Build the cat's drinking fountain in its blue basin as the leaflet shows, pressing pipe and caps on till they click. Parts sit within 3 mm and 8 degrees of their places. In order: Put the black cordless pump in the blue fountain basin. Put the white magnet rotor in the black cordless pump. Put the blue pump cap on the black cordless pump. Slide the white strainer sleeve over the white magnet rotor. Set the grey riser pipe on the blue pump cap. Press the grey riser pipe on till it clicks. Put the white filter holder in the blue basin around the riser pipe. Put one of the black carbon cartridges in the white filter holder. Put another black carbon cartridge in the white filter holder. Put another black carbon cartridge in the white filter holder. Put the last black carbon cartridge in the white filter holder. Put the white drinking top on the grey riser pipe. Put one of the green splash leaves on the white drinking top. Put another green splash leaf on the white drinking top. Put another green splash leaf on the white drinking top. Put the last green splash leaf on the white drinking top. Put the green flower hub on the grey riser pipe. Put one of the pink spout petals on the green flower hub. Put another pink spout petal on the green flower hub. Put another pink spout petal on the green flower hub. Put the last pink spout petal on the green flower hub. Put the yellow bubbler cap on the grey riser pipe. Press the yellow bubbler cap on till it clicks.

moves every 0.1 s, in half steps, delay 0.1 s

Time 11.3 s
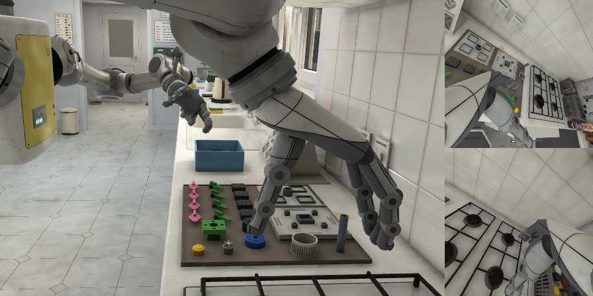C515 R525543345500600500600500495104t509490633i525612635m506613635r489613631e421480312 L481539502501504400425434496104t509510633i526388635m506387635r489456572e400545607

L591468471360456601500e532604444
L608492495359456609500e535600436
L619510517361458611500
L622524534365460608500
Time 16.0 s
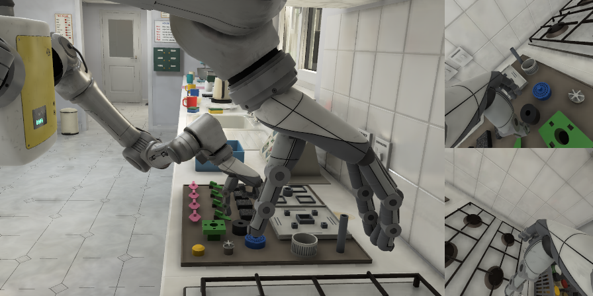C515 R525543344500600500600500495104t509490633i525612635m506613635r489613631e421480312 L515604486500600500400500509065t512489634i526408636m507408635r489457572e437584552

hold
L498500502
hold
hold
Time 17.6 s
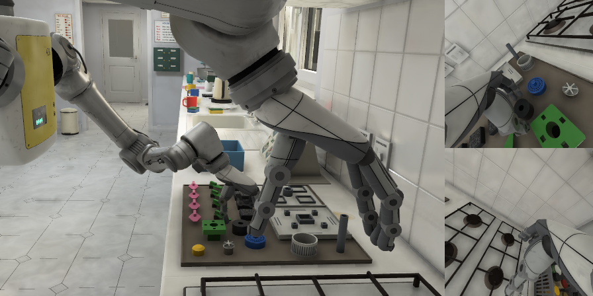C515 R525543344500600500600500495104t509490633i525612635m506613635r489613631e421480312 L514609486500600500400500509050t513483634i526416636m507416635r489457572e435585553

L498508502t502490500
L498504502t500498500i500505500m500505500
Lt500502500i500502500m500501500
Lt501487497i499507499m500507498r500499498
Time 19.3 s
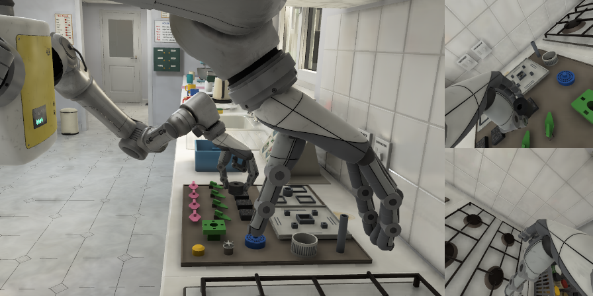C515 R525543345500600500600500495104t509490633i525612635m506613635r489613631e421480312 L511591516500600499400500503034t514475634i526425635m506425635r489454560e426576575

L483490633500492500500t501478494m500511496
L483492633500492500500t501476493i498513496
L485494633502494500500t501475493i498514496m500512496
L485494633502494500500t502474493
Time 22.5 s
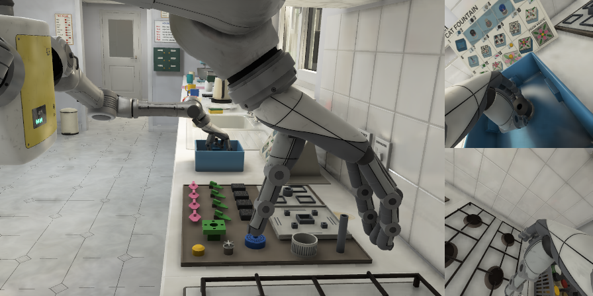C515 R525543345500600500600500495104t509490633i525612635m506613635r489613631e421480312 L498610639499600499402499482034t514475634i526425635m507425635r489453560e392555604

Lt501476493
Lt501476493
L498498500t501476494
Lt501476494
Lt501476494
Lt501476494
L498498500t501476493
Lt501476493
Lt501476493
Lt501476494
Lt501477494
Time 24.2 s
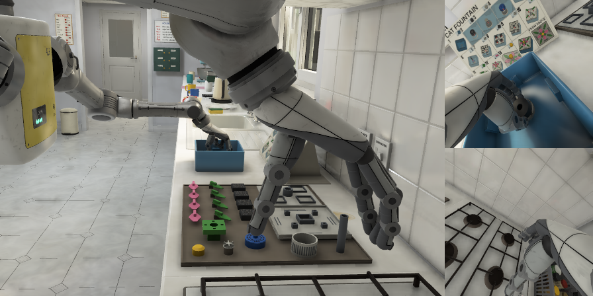C515 R525543345500600500600500495104t509490633i525612635m506613635r489613631e421480312 L498611639499600499402499482038t514478634i526423636m506424635r489453560e392555604

Lt499504500i500495500m500493501r500501501
Lt499505500i500495500m500491501r500502505
Lt500503500m500491501r500503507
Lt500501500m500497500r500502507
Lt500499500m500501500r500501505
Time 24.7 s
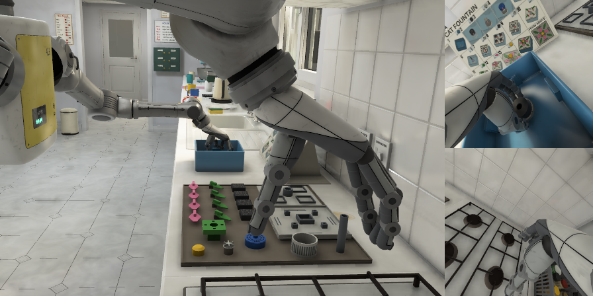C515 R525543345500600500600500495104t509490633i525612635m506613635r489613631e421480312 L498611639499600499402499482049t513482634i526418636m506415636r489456566e392555604

Lm500502500r500500504
hold
L498496500r500500501
L498496500
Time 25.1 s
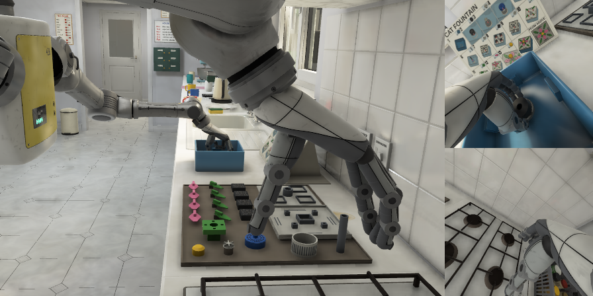C515 R525543345500600500600500495104t509490633i525612635m506613635r489613631e421480312 L498611639499600499402499482047t513481634i526418636m506417636r489456571e392555604

L498494500
L498482500
L498462500
L496440499
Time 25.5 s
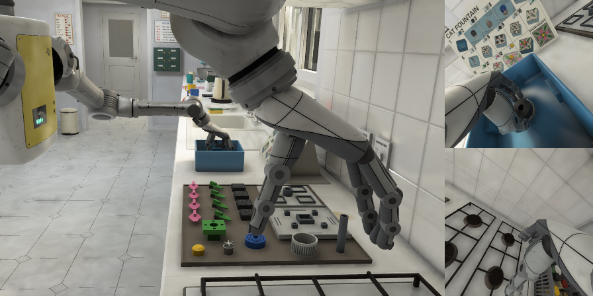C515 R525543345500600500600500495104t509490633i525612635m506613635r489613631e421480312 L498607639499600499402499482047t513481634i526418636m506417636r489456571e391553605

L496422499500500498500
L496422499
L498438500
L498462500
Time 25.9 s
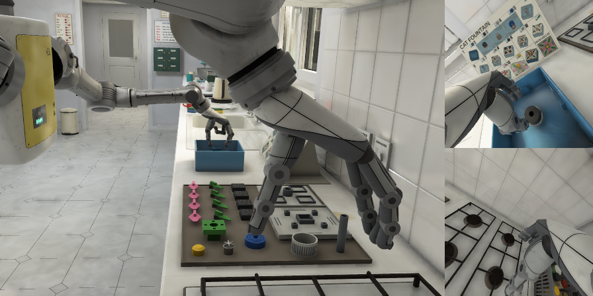C515 R525543345500600500600500495104t509490633i525612635m506613635r489613631e421480312 L497592639500600500402500482047t513481634i526418636m506417636r489456571e390546608

hold
L498496500
hold
hold
hold
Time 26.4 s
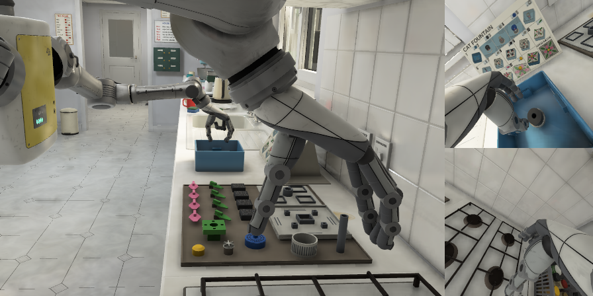C515 R525543345500600500600500495104t509490633i525612635m506613635r489613631e421480312 L498590639500600499402500482047t513481634i526418636m506417636r489456571e390545608

hold
hold
L498498498
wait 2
L496498499
Lt500501500i500498500m500502499
Lt499508501i498490501m499514492
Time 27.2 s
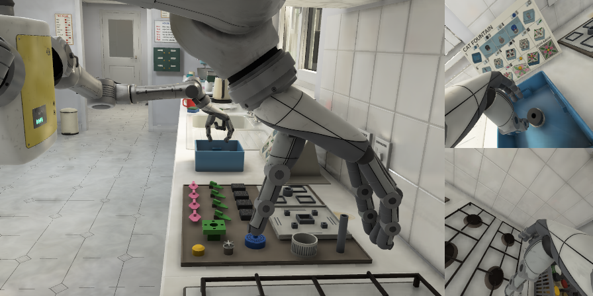C515 R525543345500600500600500495104t509490633i525612635m506613635r489613631e421480312 L497590639500600499402500482047t513481634i526417636m506418635r489456571e389545608

Lt497518501i495480501m499530474
Lt496524499i494479500m500529459
Lt497520497i494482497m501517459
Lt498512498m500506475
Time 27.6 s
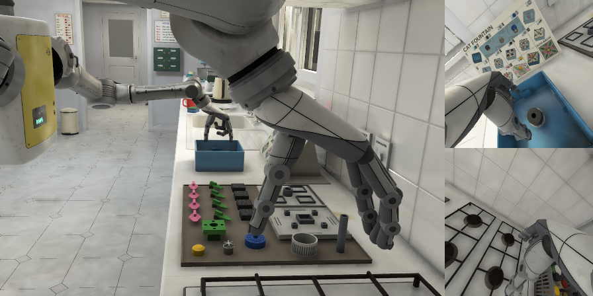C515 R525543345500600500600500495104t509490633i525612635m506613635r489613631e421480312 L497590639500600499402500482068t509505634i519391636m506451592r489456571e389545608

Li497496498m501503491
Lt500501500m500501496
Lt500497501i499498499
L498498484t501494501i500501500m500499498
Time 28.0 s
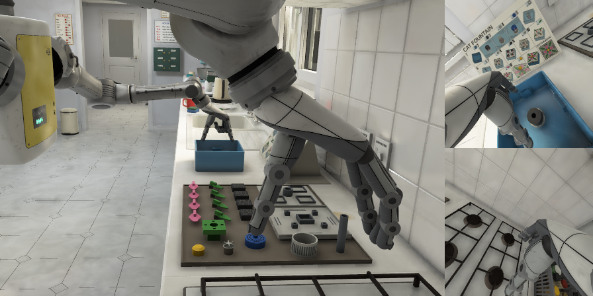C515 R525543345500600500600500495104t509490633i525612635m506613635r489613631e421480312 L497590639500600499402500482070t509510633i516393636m506453581r489456571e389545608

L500498462t502491501i500504500
L500500431500502500500t502490500i500505499
L502500403t502490500i500503499
L505500383500502500500t502491500i500503498
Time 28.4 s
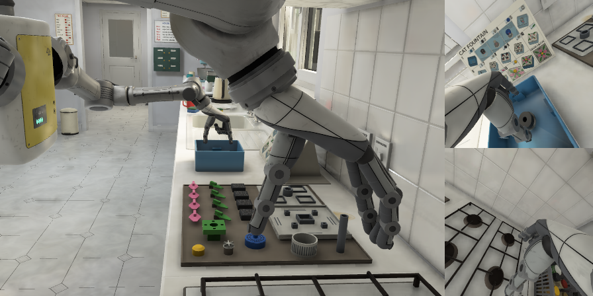C515 R525543345500600500600500495104t509490633i525612635m506613635r489613631e421480312 L498591625500600500402500482054t511497634i517401636m506453580r489456571e387548607

L504500373500502500500t502491500i500505499
L505500371t502490500i500508500
L505502371498504500500t502490500i500509500
L504500373t501492500i499510500
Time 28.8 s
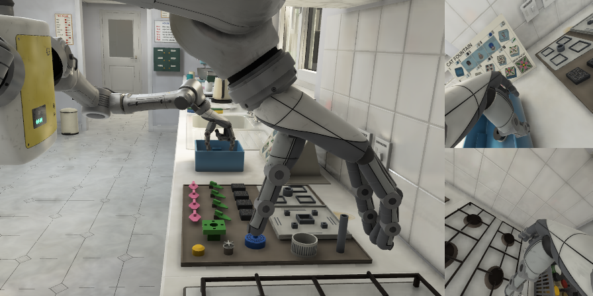C515 R525543345500600500600500495104t509490633i525612635m506613635r489613631e421480312 L499591598500600500401500484037t513485634i517410636m506453580r489456571e388555604

L504500373t500498500i499505500
L505500371t500499500i500504500
L505500371498504500500i500504500
L505500371t500499500
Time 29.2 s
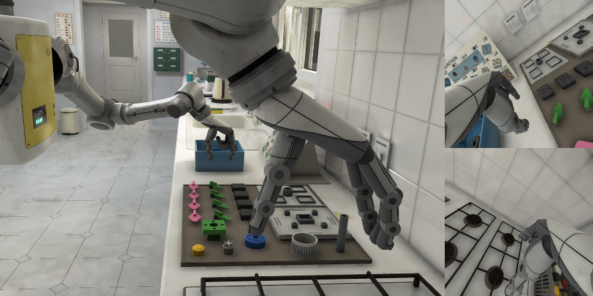C515 R525543345500600500600500495104t509490633i525612635m506613635r489613631e421480312 L501591571501600500401501485031t513482634i516416636m507453580r489456571e395564598

L505502371500502502500t500497499i501506499
L504500373500502502500t501487498i502514498m500500497r500500498
L504500373t500499500i500499500m501500500r500500501
L502500373498504500500t499503501m500500501r500500501
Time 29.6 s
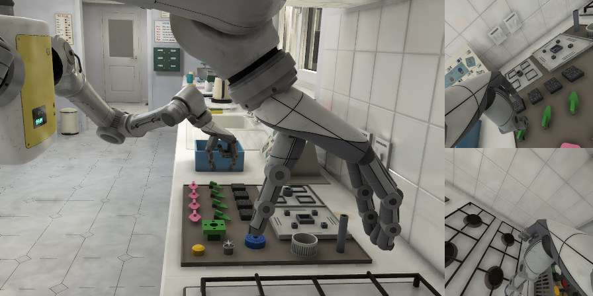C515 R525543344499600500600500495104t509490633i525612635m506613635r489613631e421480312 L502592543500600500401500486018t515474633i517426635m507453579r489456570e409574587

L502502373
L504502375
L504500373500502502500t500501500
L504500373
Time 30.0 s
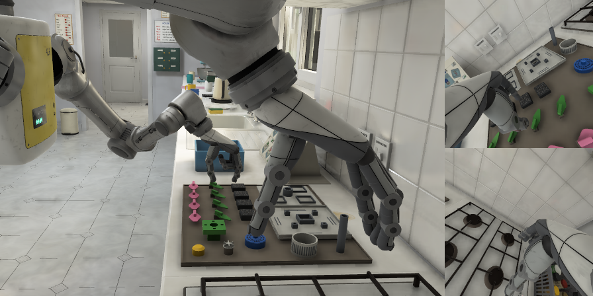C515 R525543344500600500600500495104t509490633i525612635m506613635r489613631e421480312 L504592516500600500401500487028t514480634i516418635m507453580r489456571e424581570

L502500373500504500500e567516413
L502500373e564510410
L502500375e558508405
L504500375500502500500e553504401
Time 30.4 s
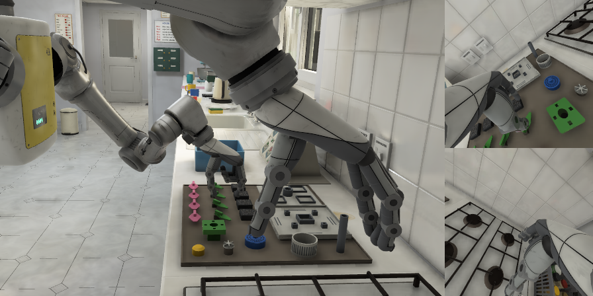C515 R525543344500600500600500495104t509490633i525612635m506613635r489613631e421480312 L505593489500600500401500489028t514480634i516418635m507453580r489456571e437584551

L504502373e547500398
L503512381498502500500e539494413
L501528395498502500500e542480446
L500540429e539472481
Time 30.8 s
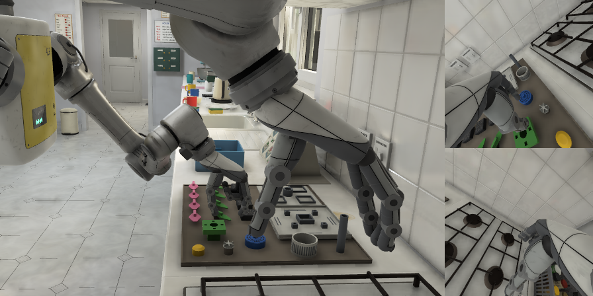C515 R525543344499600500600500495104t509490633i525612635m506613635r489613631e421480312 L506596463500600500401500490028t514480634i516418635m507453580r489456571e447582533

R497496506500500498500 L499544467e520482503
L499534496
L497516504
hold
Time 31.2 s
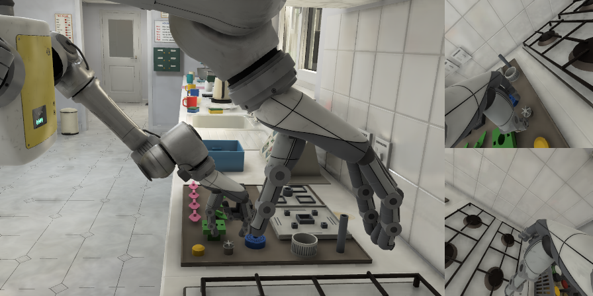C515 R525543345500600500600500495104t509490633i525612635m506613635r489613631e420480312 L506603458500600500400500490028t514480634i516418635m507453580r489456571e449581533

hold
hold
hold
hold
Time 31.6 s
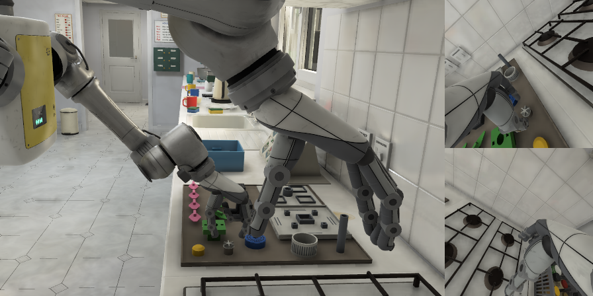C515 R525543344500600500600500495104t509490633i525612635m506613635r489613631e420480312 L506603458500600500400500490028t514480634i516418635m507453580r489456571e449581533

L497498506
hold
hold
L500500502t500499500
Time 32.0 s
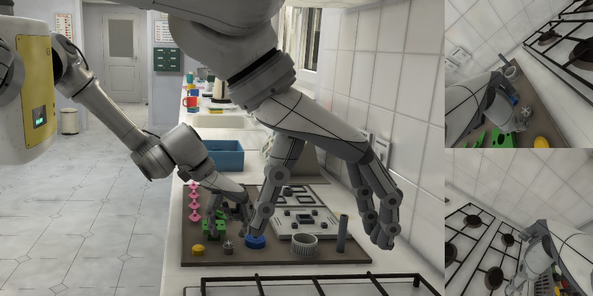C515 R525543345500600500600500495104t509490633i525612635m506613635r489613631e420480312 L506603459500600500400500490028t514480634i516418635m507453580r489456571e449581534

L500508502t501496500i500504500
L498516502t501492500i500507500
L498520502t502490500i500510500
L498520502t502490500i500511500
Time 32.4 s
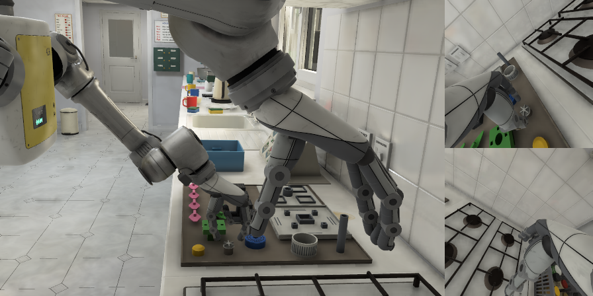C515 R525543344500600500600500495104t509490633i525612635m506613635r489613631e420480312 L507606459500600500400500490017t515472634i517425636m507453580r489456571e448582534

L498516502t502490500i501511500
L498510502t500499499i500502499
Lt501494498i501507498m500500498r500500498
Lt501488496i502513496m500500496r500500497
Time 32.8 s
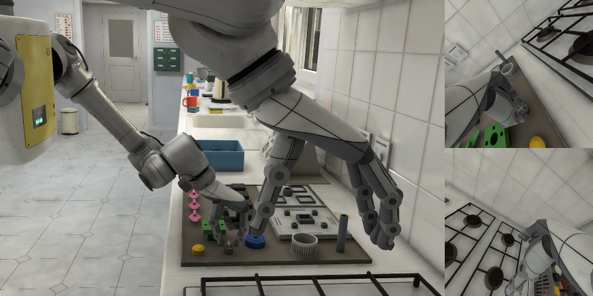C515 R525543344500600500600500495104t509490633i525612635m506613635r489613631e420480312 L507609459500600500400500490006t516466634i517433635m507453580r489456571e447582534

L498500502t501484495i502516495r500500497
Lt501485495m500500497r500500497
Lt501486495m500500497r500500497
Lt501486496m500500497r500500497
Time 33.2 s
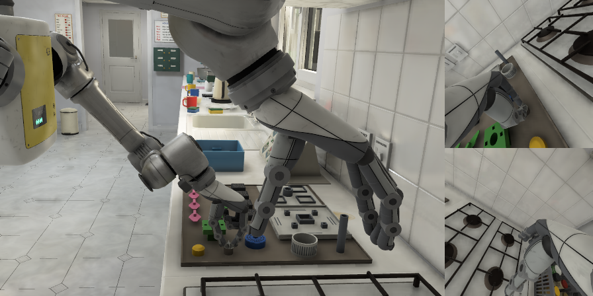C515 R525543344500600500600500495104t509490633i525612635m506613635r489613631e420480312 L507609459500600500400500490003t516463633i517435635m507453575r489456567e447582534

L496498501t500487496m500500497r500499497
L496492501t500486496m500500497r500499497
L498484502t500486496m500500497r500499497
L498472502t501486496m500500497r500499497
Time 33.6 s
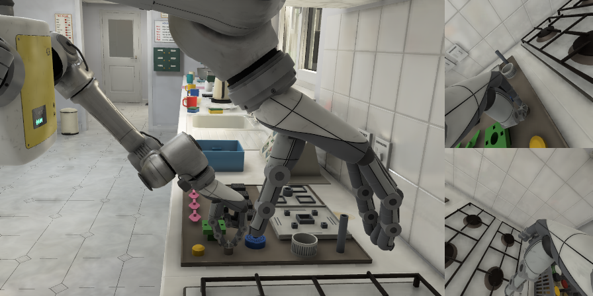C515 R525543344500600500600500495104t509490633i525612635m506613635r489613631e420480312 L507607459500600500400500490003t516463633i517435635m507452571r489455563e447582534

L497462504t501486495i503515495m500500497
L497452510t501485495m500499497r500499499e520482503
L497448524t500485495i502515495r500499499
L497450560t501485496
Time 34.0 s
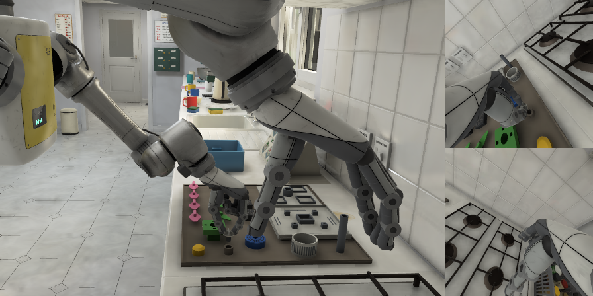C515 R525543344500600500600500495104t509490633i525612635m506613635r489613631e420480312 L506598461500600499400500490003t516463633i518436635m507451568r489454560e450579535

L494456598t501485496
L492466624t501485495e474488595
R495496503 L493478634500498500500t501484495i503516495e462486606
L492486636t501484495e452484606
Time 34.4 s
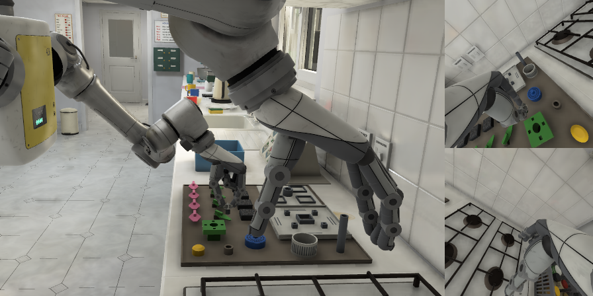C515 R525543345500600500600500495104t509490633i525612635m506613635r489613631e420480312 L505591484500600499401500490003t516463634i517436635m507451567r489453560e444577554

L493490634t501484495e445480603
L493492634502496500500t501484495i502517494e437476600
L493492634t501483495e432470595
L491492634t501483494e426464592
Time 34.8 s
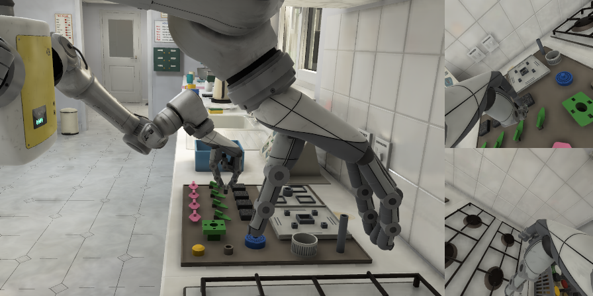C515 R525543344500600500600500495104t509490633i525612635m506613635r489613631e420479312 L504589513500600500401500488003t516463634i517436635m507451567r489453560e430572576

L490492636500498500500t501483494e423460588
L492492636500496500500t501483494i503517494e422456580
L493492634t501483494
L493492634500498500500t501483494
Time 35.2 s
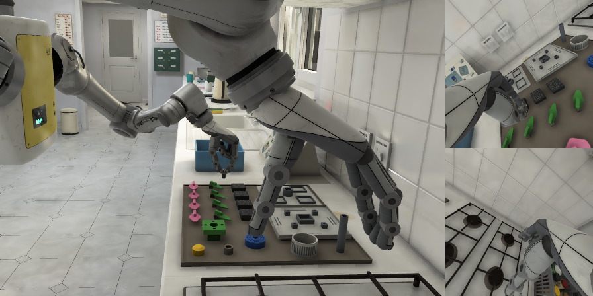C515 R525543345500600500600500495104t509490633i525612635m506613635r489613631e420479312 L503588541500600500401500487003t516463634i517436635m507451567r489453560e413563594

L492492636500498500500t501483494
L492492636500496498500t501483494
L490492636t501483495
L491492634t501483495
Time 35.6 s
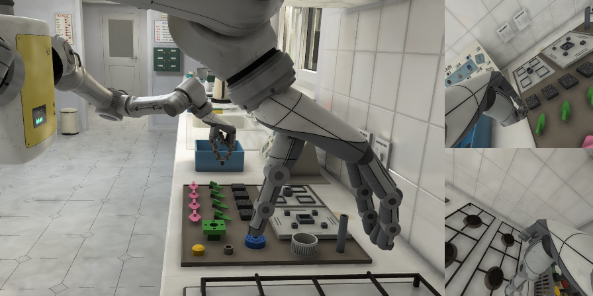C515 R525543345500600500600500495104t509490633i525612635m506613635r489613631e420479312 L501586570500600500401500486003t516463634i517436635m507451567r489453560e397551605

L493492634500498500500t501483494
L493492634500496500500t501483494i503518494
L493492634t501483494i503517494
L491494634t500484494
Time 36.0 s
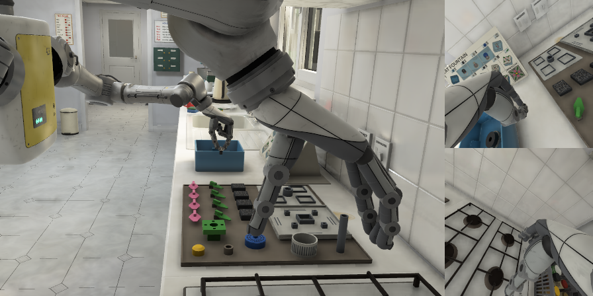C515 R525543345500600500600500495104t509490633i525612635m506613635r489613631e420479312 L500585599499600499401499484002t516462634i518436636m507451567r489453560e388540610

L491496634502498498500t501485495i502516495
L491504632502496498500t500486496i501515495
L492518628t500486496
L494542608t500487496i502514495
